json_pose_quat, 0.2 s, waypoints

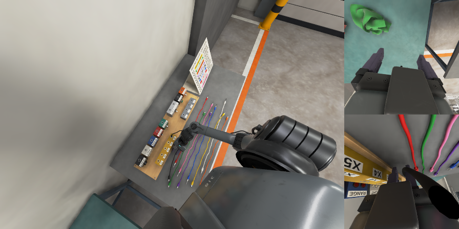R 222 -102 30, -7 58 -81, -99 -11 0, 23. L 166 626 222, 0 0 -100, 0 -100 0, 94. Base. Head -45 68. Camera 200 -40 975, 26 -26 -93, -71 -71 0
{"right": {"position": [0.222, -0.102, 0.030], "rotation": [0.204, -0.710, 0.634, 0.230], "gripper": 0.023}, "left": {"position": [0.166, 0.626, 0.222], "rotation": [0.000, 1.000, 0.000, 0.000], "gripper": 0.094}, "base": [0.000, 0.000, 0.000], "head": [-0.786, 1.194]}

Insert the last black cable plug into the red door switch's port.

{"right": {"position": [0.222, -0.101, 0.031], "rotation": [0.204, -0.710, 0.633, 0.230], "gripper": 0.029}, "left": {"position": [0.166, 0.627, 0.223]}}
